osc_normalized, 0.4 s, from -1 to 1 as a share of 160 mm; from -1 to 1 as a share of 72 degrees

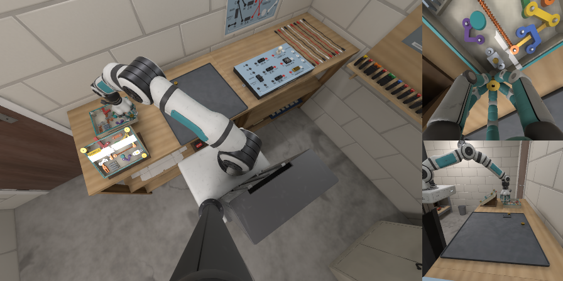R 642 348 58, 0 0 -100, -6 -100 0, 19, tips 0 -17 147, 18 -6 146, 12 15 146, -9 14 146, -16 -5 147. Base. Camera -8 160 824, 31 -19 -93, -51 -86 0

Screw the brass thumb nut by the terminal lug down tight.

[-0.005, 0.000, -0.001, 0.002, 0.003, -0.533, 0.95, 0.000, -0.040, 0.026, 0.052, -0.006, 0.032, 0.025, 0.038, 0.032, -0.026, 0.042, 0.035, -0.051, -0.007, 0.036, 0.000, 0.000, 0.000]
